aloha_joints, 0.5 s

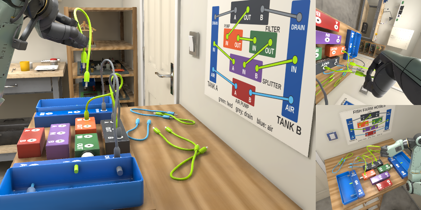R joints 21 23 134 76 -109 -100, 551 54 301, 82 34 -46, -41 91 -4, 0, tips 23 47 130, 25 63 132, 8 54 76, -14 51 68. Torso joints 699. Base. Camera 532 -835 371, 22 94 -25, 97 -23 0
[0.370, 0.396, 2.330, 1.318, -1.905, -1.743, 0.00, 0.023, 0.047, 0.130, 0.025, 0.063, 0.132, 0.008, 0.054, 0.076, -0.014, 0.051, 0.068, 0.699, 0.000, 0.000, 0.000]

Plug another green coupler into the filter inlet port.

[0.410, 0.259, 2.189, 1.406, -1.820, -1.957, 0.00, 0.026, 0.072, 0.112, 0.030, 0.039, 0.113, 0.008, 0.054, 0.076, -0.014, 0.051, 0.068, 0.699, 0.000, 0.000, 0.000]
